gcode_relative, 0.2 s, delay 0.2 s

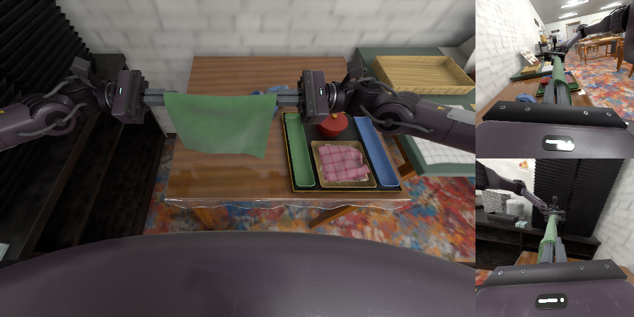R 453 -72 949, 1 100 0, 96 -1 27, 3. L 455 146 947, -1 -100 0, -96 1 -27, 3. Base. Head 0 60. Camera 121 0 1250, 50 0 -87, 0 -100 0

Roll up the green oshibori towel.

T1 G91 G1 X0.0 Y0.0 Z0.0 A0.0 B8.1 C0.0 S3.9
T2 G91 G1 X0.0 Y0.2 Z0.4 A0.0 B8.2 C0.0 S3.9
